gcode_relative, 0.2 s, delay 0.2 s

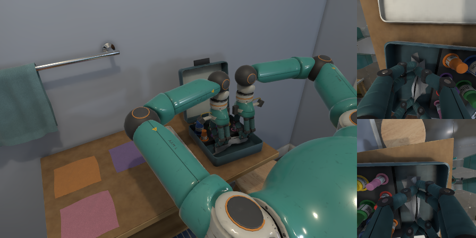R 430 -156 53, -7 1 -100, -98 17 7, 0, tips 0 -6 143, 12 7 145, -12 6 145. L 452 -53 54, -7 1 -100, 98 -18 -7, 0, tips 0 5 143, 12 -8 145, -12 -8 145. Camera -40 427 593, 71 -45 -54, -56 -83 -5

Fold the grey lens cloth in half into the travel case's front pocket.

T1 G91 G1 X-5.2 Y0.9 Z-6.9 A0.2 B1.2 C0.0 S0.0
T2 G91 G1 X-5.5 Y1.0 Z-6.8 A0.0 B1.4 C0.0 S0.0
